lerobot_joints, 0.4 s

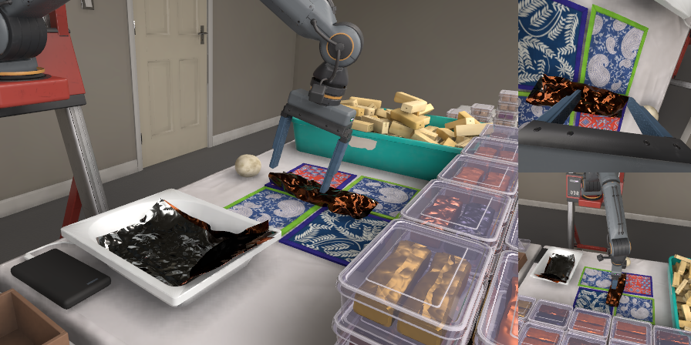R joints -21 52 76 5 66 105, 659 251 59, -23 -1 -97, -97 -5 23, 112. Torso joints 591. Camera 1018 -476 352, -50 79 -34, 84 55 4
{"j1.pos": -20.7, "j2.pos": 51.9, "j3.pos": 75.5, "j4.pos": 4.8, "j5.pos": 65.5, "j6.pos": 105.3, "grip.pos": 87, "t1.pos": 590.8}

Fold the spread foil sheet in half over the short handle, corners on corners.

{"j1.pos": -20.8, "j2.pos": 52.0, "j3.pos": 75.6, "j4.pos": 4.8, "j5.pos": 65.3, "j6.pos": 105.3, "grip.pos": 87, "t1.pos": 590.8}
